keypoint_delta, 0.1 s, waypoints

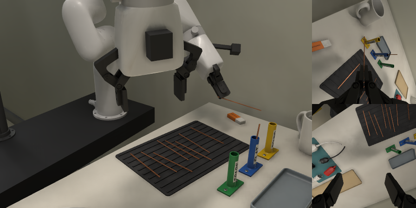R -7 202 481, 3 100 7, 94 -5 33, 89. L 173 312 796, 44 71 -55, 2 -62 -79, 1. Camera 445, 0 41 91, 100 0 0

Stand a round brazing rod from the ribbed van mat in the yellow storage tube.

R500500500 L539454487499502501479499481
